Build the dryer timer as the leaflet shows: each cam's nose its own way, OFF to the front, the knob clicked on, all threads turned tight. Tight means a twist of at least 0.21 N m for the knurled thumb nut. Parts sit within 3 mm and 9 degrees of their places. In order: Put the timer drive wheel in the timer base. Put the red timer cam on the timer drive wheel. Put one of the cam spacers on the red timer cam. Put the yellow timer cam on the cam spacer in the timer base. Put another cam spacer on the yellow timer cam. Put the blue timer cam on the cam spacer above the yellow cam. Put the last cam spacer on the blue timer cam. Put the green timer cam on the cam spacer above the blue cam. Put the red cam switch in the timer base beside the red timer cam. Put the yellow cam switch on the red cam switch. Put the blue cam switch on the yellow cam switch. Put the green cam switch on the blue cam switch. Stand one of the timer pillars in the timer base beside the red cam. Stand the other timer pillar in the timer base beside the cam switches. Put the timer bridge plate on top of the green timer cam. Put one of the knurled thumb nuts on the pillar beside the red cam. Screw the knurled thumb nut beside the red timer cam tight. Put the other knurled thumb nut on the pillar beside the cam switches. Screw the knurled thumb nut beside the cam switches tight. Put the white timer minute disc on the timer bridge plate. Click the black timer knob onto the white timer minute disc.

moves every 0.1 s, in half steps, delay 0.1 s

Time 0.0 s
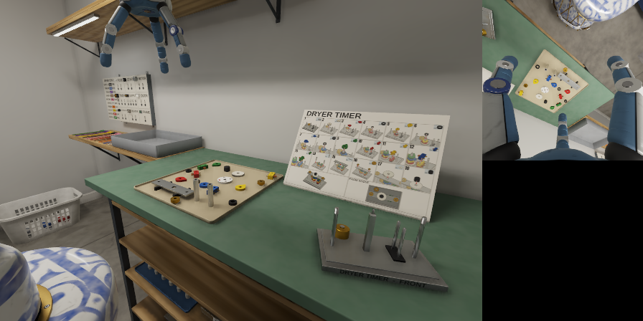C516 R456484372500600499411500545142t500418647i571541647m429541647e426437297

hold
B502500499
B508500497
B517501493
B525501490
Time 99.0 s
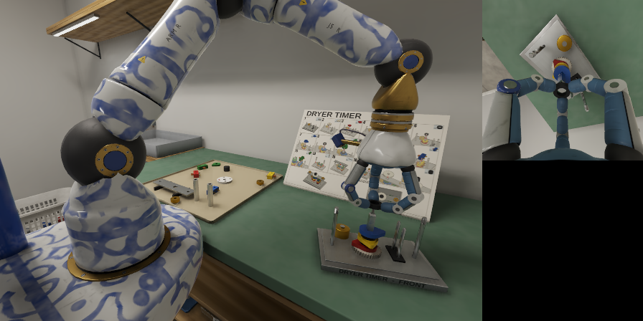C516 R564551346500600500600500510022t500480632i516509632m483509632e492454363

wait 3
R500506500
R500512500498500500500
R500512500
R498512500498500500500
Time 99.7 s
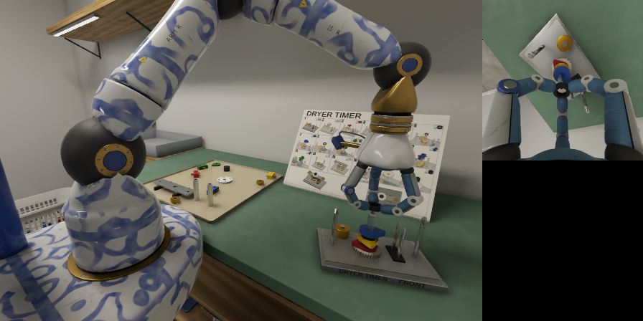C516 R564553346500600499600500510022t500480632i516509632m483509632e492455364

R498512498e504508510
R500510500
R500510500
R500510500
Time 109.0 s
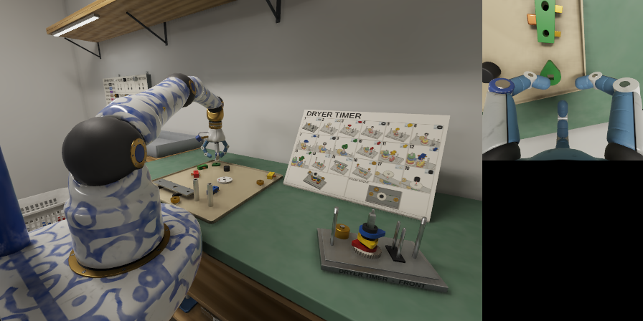C516 R470573502497599511479489597043t500471633i526514633m475515633e456497417

R500518504
R500510500
R500502498502500500500
R502500492
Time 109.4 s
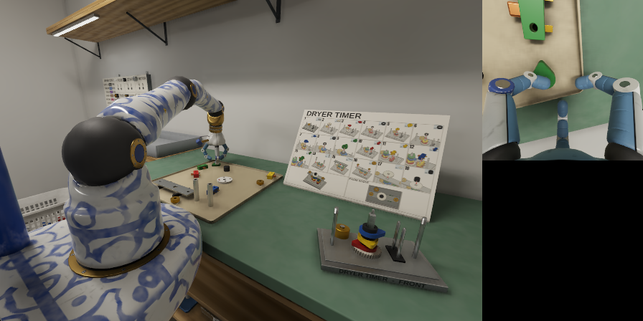C516 R470577504496599514479485597043t500471633i526514633m475515633e456497417

R502500486t500499500
R502500482
R502500480
R504498480
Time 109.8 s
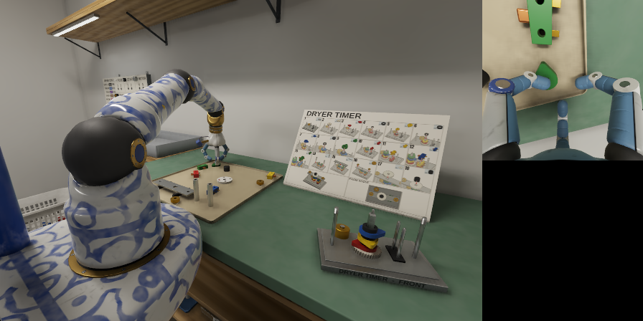C516 R470577501496599515479485597043t500471632i526514633m475515633e455491415

R502500482
R502500490e492490496
R500498496
R500498500
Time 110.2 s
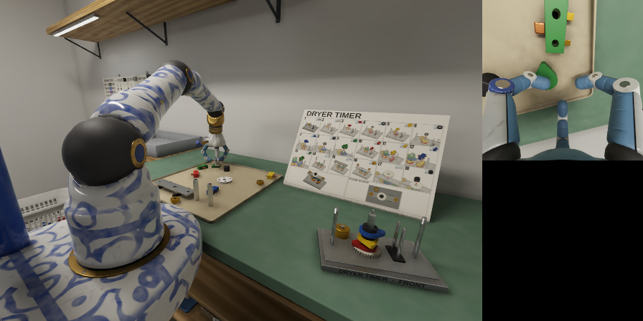C516 R471577498496599515479485597043t500471632i526514633m475515633e454488414

R500494500
R502486500
R502478496498500500500
R504482486492500498500
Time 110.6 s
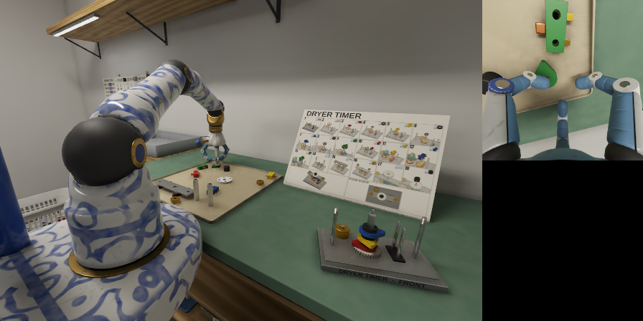C516 R471575498496599515479485597043t500470633i526514633m475515633e454488414

R506490476486500496500
R506494474484498496500
R504496476484500496500
R504498484488500498500
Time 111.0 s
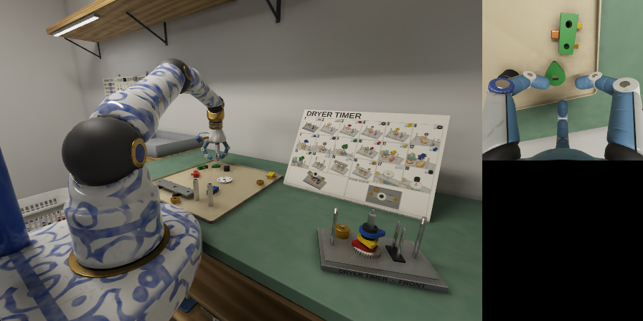C516 R472572494498600506478493597043t500470633i526514633m475515633e454488414

R502500492494500498500
R502500494496500500500
R500500496498500500500
hold
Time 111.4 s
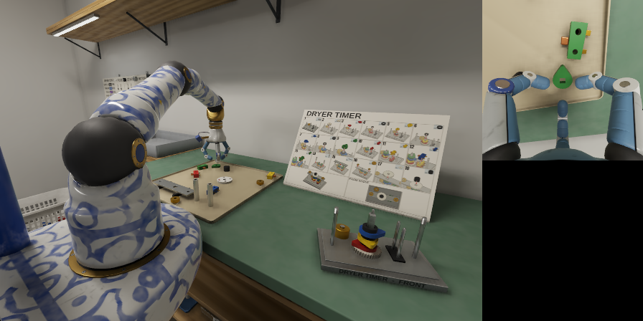C516 R473572491499600500478500598043t500470633i526514633m475515633e454489414

hold
R500498500
hold
R500500500t500499500i501501500m499501500
R500508498
R498518498
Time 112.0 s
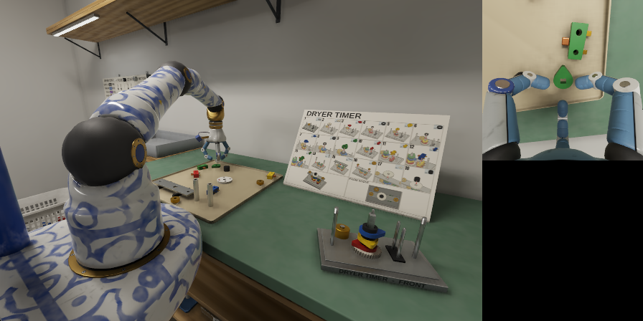C516 R473572491500600500478500598044t500470633i526515633m474515633e454489414

R498526498500498500500m499500500
R498530498
R500526498
R500518498500500500500
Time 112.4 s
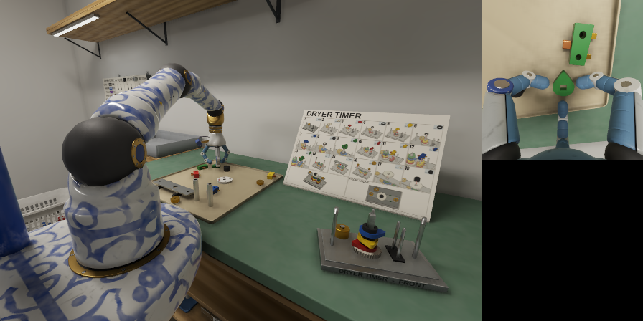C516 R472577490500600500478500597046t500469633i527515633m473515633e453491415

R500510498
hold
Rt500501500i498499500m502499500
Rt500503500i496498500m504498500
R500504500
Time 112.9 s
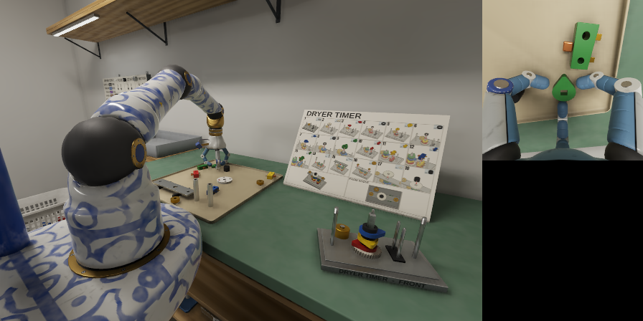C516 R472579490500600500478500597046t500469632i526515632m473515632e453491415

Rt500504500i496498500m504498500
Rt500505501i496498501m504498501
Ri496498501
Rt500504500i501500500m499500500
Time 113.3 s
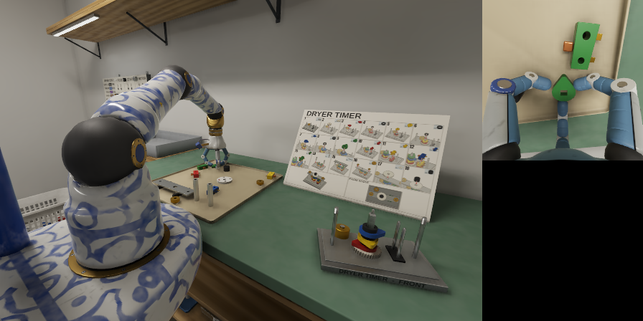C516 R472579490500600500478500597036t500474632i522513633m477513632e454491415

Rt500503500
Rt500503500m499501500
Rt500503500
Rt500499500i498499500m502499500
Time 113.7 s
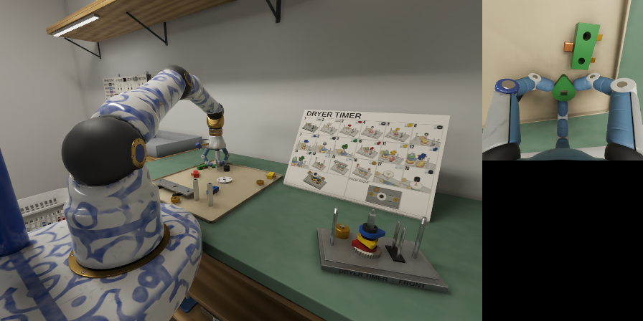C516 R472580490500600500478500597035t500478632i523513632m477514632e454492415

Rt500501499i495497498m505497498
hold
Ri495498498
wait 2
R500490498i497499499m503498499
R502476496500502500500t500501500
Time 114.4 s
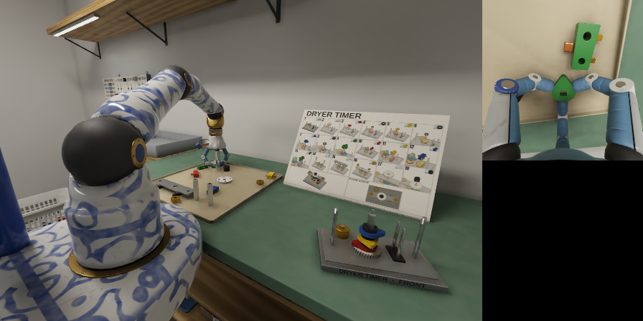C516 R472580490500600500478500597032t500477632i521512632m478513632e454492415

R510456484500508500500i498500500m502499500
R519446468500516500500
R535456445500528500500t500500499
R547474425498540500500i498499499
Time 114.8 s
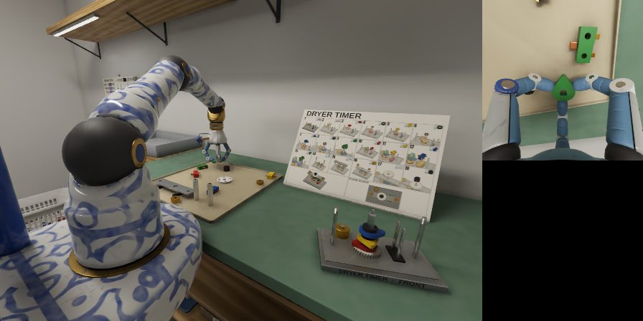C516 R475570485500600500487500599033t500477632i522513632m478512632e454480410

R553482415498544500500
R556486411498544500500t500501500e499442458
R556486411498544500500
R555486413498546500500m502499499
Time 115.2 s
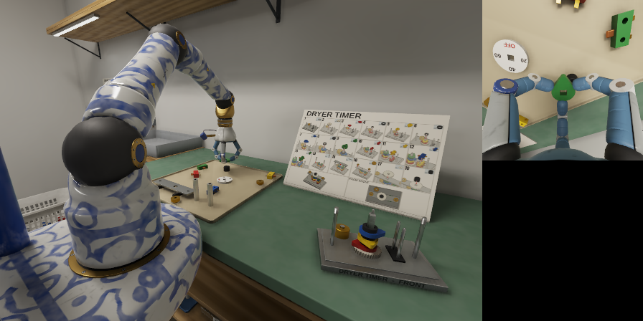C516 R486567469500600500516500599033t500477632i522512632m478512632e454469402

R555488413498546500500
R554488411498544500500
R556486411498544500500i498499499
R556486411498546500500
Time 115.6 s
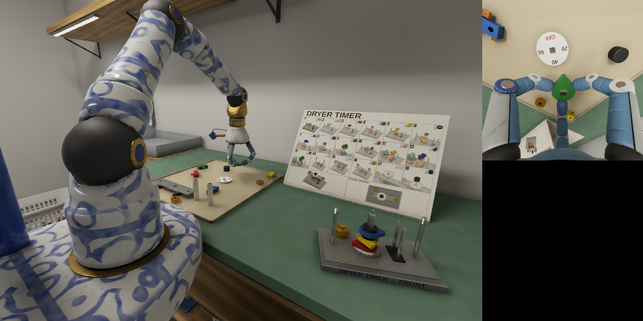C516 R498564449499600500548500588033t500477632i522512632m478512632e456459393

R555486413500546500500
R555488413498546500500e508480472
R557488413498544500500e508484476
R557488413498544500500
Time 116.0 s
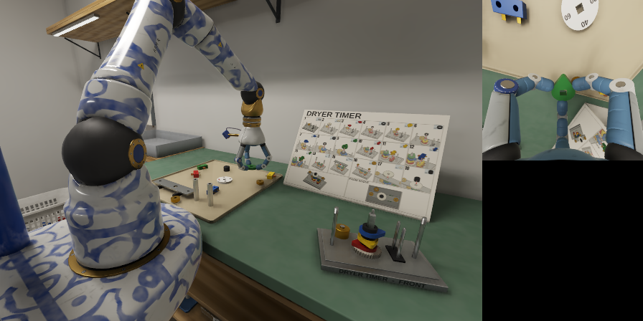C516 R510561430499600501576500565033t500477632i522512632m478512632e459453385

R555486413498544500500
R554486411498546500500
R554486411498546498500m503499498
R556488411498544498500
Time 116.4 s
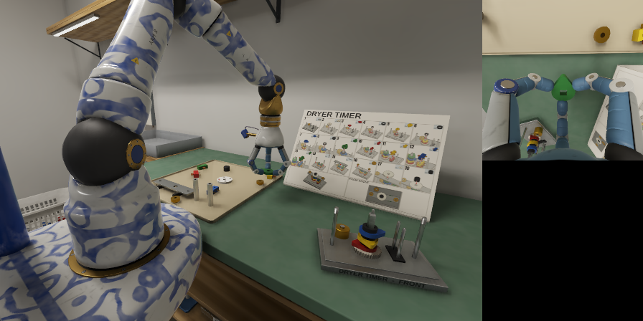C516 R524558408499600500595500531033t500477632i522512632m478512632e463449378

R557486413500544500500
R557486413500546500500m502499499
R554488411498546500500
R554488411498544500500e528508498
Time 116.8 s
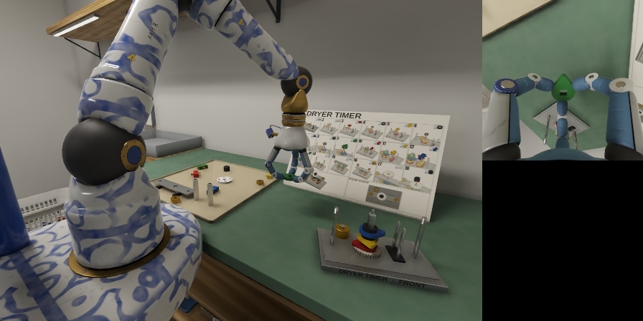C516 R535555391500600501600500501033t500477632i522512632m478512632e468449375

R555486413500544500500i498499499e532510499
R555486413500546500500
R556488411498546498500
R555488413498544498500
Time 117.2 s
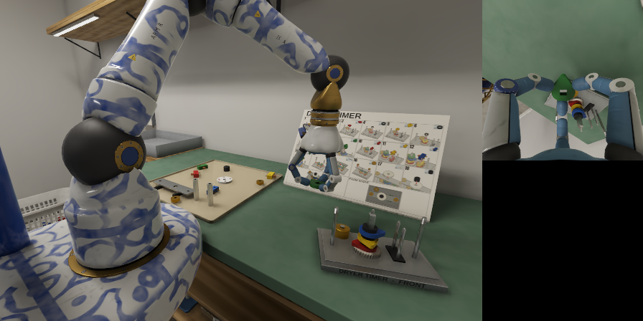C516 R547552371499600501594501467033t500477632i522512632m478512632e476451374

R553486417500542500500
R549488421500540500500
R539494437500532500500
R527498456500522498500
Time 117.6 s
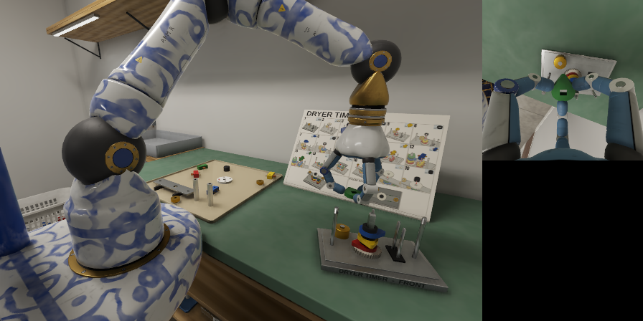C516 R559550353500600501578501438033t500477632i522512632m478512632e486455371

R516504476498512498500
R508510490498506500500
R502510496
hold
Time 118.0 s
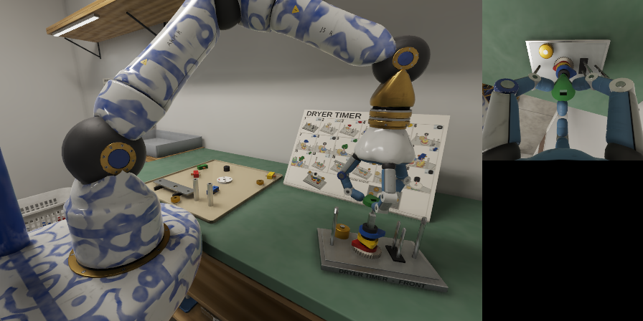C516 R563551346500600500571500429033t500477632i522512632m478512632e491457370

R498500502500500498500
R500500502
hold
R500500500
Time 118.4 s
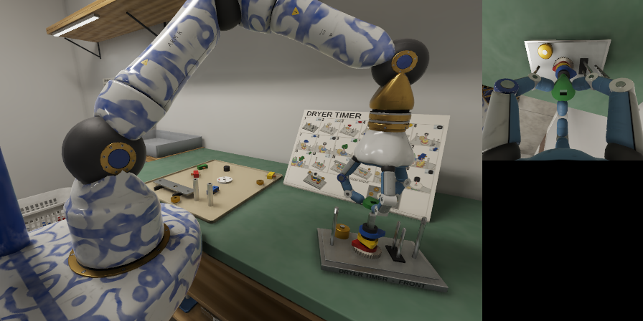C516 R563551346500600500570500429033t500477632i522512632m478512632e491457370

hold
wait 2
R500506500
R500510500
R502512500502498500500
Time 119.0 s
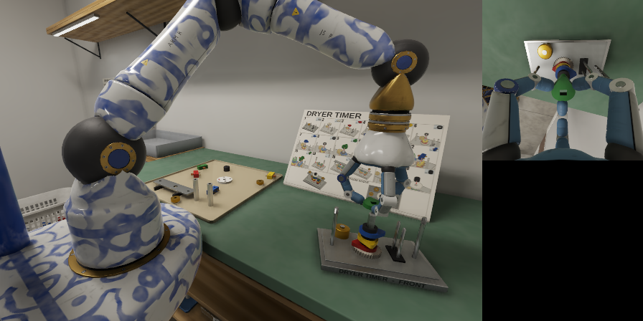C516 R563552346500600500570500429033t500477632i522512632m478512632e492458371

R502512500
R500512500
R498512500
R500512500
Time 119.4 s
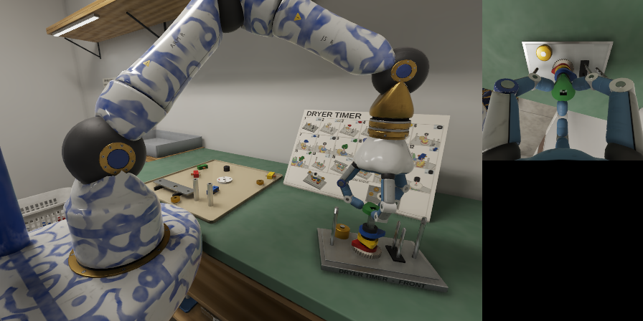C516 R563555346500600501571500430033t500477632i522512632m478512632e493458370

R500510500
Rm501499499
hold
R500500500
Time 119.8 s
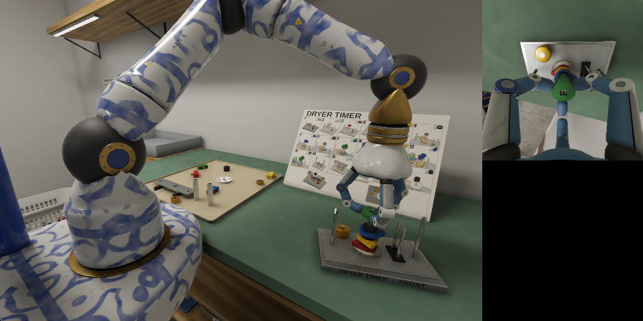C516 R563557346500600501571500430033t500477632i522512632m478512632e493459371

hold
R500502500
R500512500
R500522500
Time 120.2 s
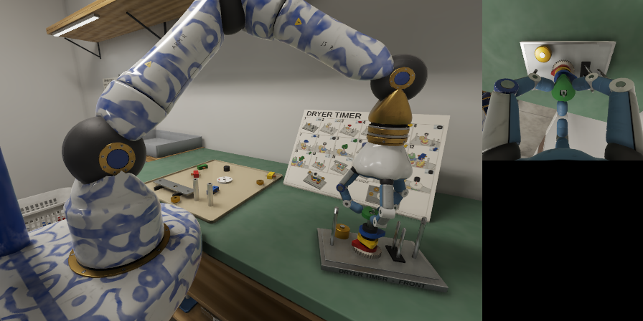C516 R563557346500600501571500430033t500477632i522512632m478512632e494459371

R500524500e506512510
R498520500t500500501
R500510500t500500501i499500500m501500500
Rt500499500i501500500m499500500
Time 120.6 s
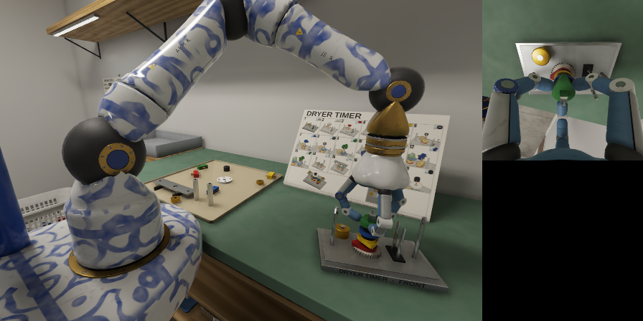C516 R563562346500600501571500430033t500477632i522512632m478512632e495461372

Rt500499499i501501500m499501500
Rt500498499i502501500m498501500
R500500500t500497500i502502500m497502500
Rt500495500i503502500m497502500
Rm499501500
